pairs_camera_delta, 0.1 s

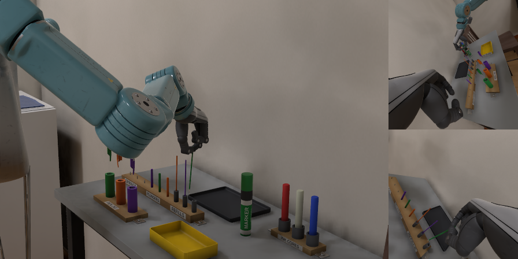R 0 56 1501, 5 94 34, 58 -31 75, 0, tips 18 38 106, 19 52 108, 7 44 66. L -284 -70 1721, 10 97 23, -96 3 28, 5, tips 18 -32 106, 18 -61 108, 6 -43 74. Base. Camera 1384, 1 -97 -26

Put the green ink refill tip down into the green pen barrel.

R: position x=-31 y=-37 z=+9 rotation rx=+0.0 ry=-4.0 rz=-1.1 thumb thumb_x=+0 thumb_y=+3 thumb_z=-2 index index_x=+0 index_y=-3 index_z=-2 middle middle_x=+0 middle_y=+0 middle_z=+0 | L: position x=+0 y=+0 z=+0 grip=+1 thumb thumb_x=+0 thumb_y=+0 thumb_z=+0 index index_x=+0 index_y=+1 index_z=+0 middle middle_x=+0 middle_y=+0 middle_z=+0 | base forward=+0 left=+0 turn_left=+0.0
